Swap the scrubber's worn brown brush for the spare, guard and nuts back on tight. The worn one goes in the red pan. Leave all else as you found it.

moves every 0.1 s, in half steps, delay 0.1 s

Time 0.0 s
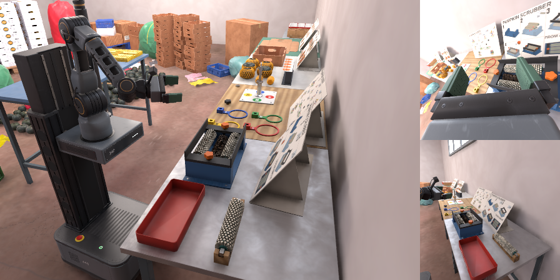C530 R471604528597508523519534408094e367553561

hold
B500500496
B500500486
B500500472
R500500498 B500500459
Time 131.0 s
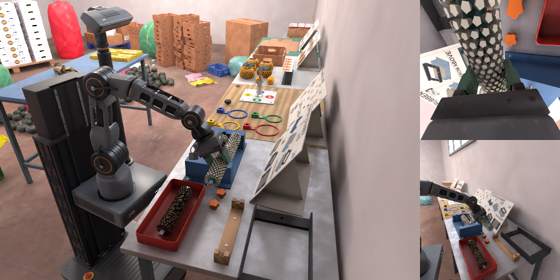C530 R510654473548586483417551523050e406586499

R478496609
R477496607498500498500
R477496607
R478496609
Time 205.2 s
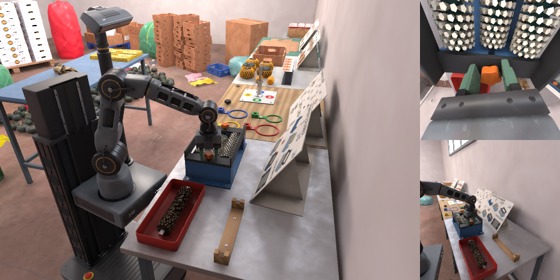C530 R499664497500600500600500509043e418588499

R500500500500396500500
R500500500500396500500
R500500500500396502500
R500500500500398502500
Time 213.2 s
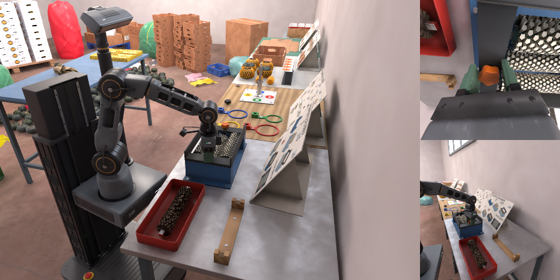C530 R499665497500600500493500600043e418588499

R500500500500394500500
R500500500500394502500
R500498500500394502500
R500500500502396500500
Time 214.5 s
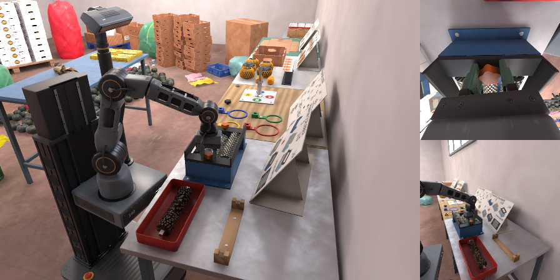C530 R499665496500600500401500512035e418588499

hold
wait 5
R498500500500544500500
R498500500500586500500
R498500500500602500500
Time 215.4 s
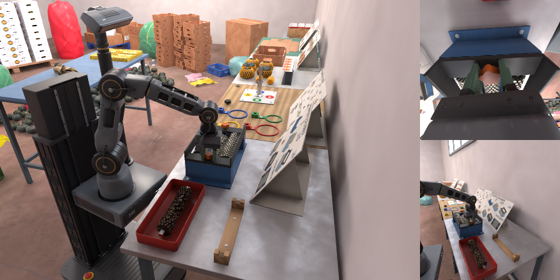C530 R499665496500600500403500525034e418588499

R498500500498606500500
R498500500498606500500
R498500500498604500500
R498500500498604500500
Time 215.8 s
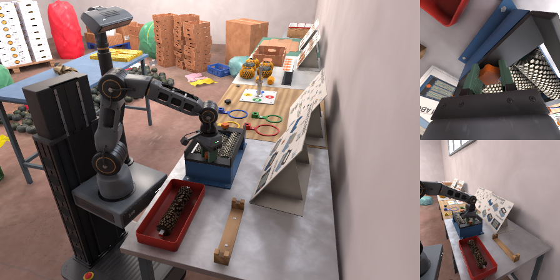C530 R499665496500600500448500585034e418588499

R498500500498604500500
R498500500498604502500
R498500500498604502500
R498500500498604502500
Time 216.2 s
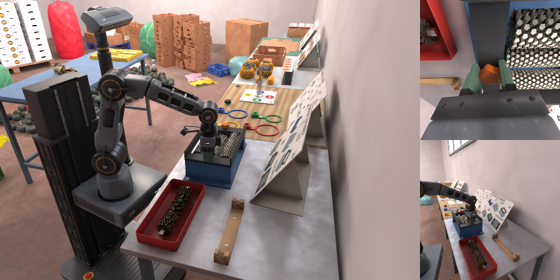C530 R499665496501600500523499597034e418588499

R498500500498604502500
R498500500498604502500
R498500500498606502500
R498500502498606502500
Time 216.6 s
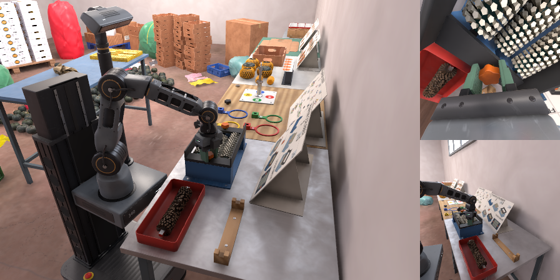C530 R499665496501600500584499554034e418588499

R498500502498602502500
R498500502498586502500
R498500502500570502500
R498500502500562502500
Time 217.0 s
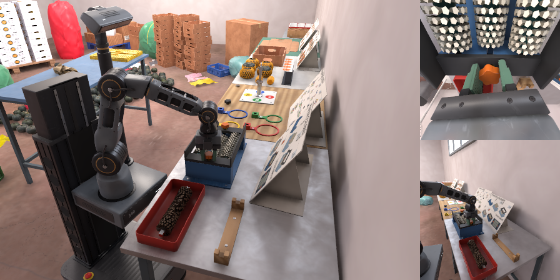C530 R499665496501600500599499485034e418588499

R498498502500562502500
R498498502500562502500
R498498502500560502500
R500498502500540502500
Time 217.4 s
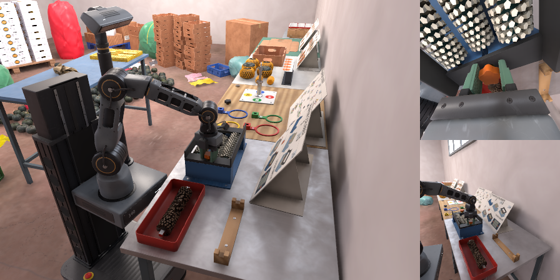C530 R499665496501600500582499443034e418588499

hold
hold
R500500502500506500516
hold
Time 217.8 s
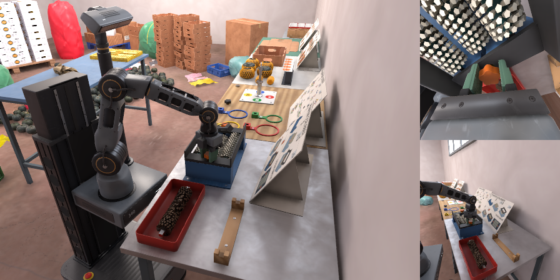C530 R499665496500600500573500432034e418588499

hold
hold
hold
hold
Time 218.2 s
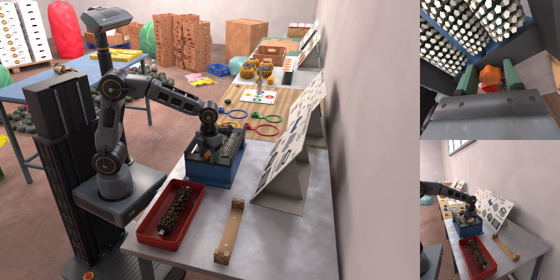C530 R499665497500600500572500430050e418588499

R500496500
R500484498
R498468498
R498444498
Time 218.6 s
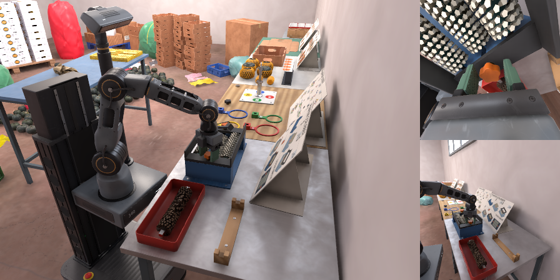C530 R499662496500600500571500430050e418588499

R495428497500500498500
R480426484499500494500
R463434469496500493540
R446450454496500489540
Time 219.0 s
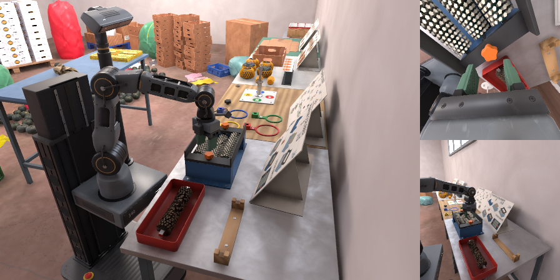C530 R496647494503600499571497430050e412587499

R436468446493500485540
R431474441492500483540
R431476443492500483532
R436478446493500485500
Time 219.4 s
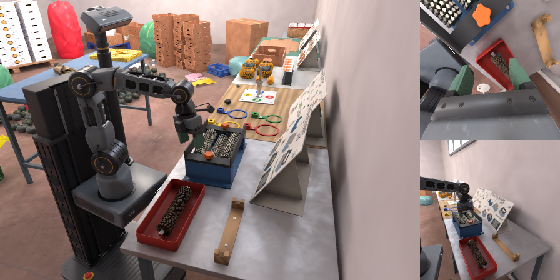C530 R482640482514599494570486430075e394586501

R441480453493500487500
R456486464496500489500
R472490475496500493500
R487496486
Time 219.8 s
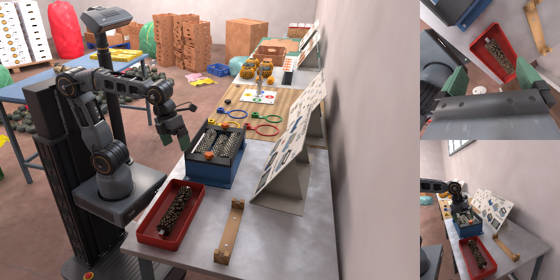C530 R470636473524597491568476431094e379589507

hold
hold
hold
hold
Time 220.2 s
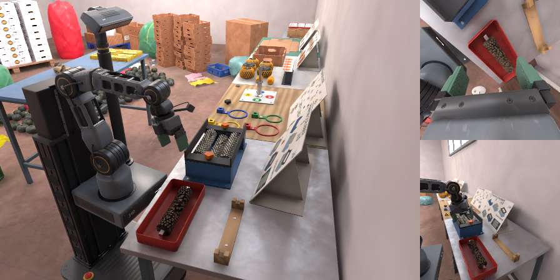C530 R469636472525596490568475431094e378589508

hold
hold
hold
hold
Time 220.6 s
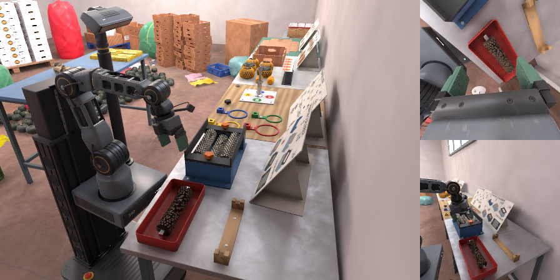C530 R469636472524596490568476431094e378589508

done
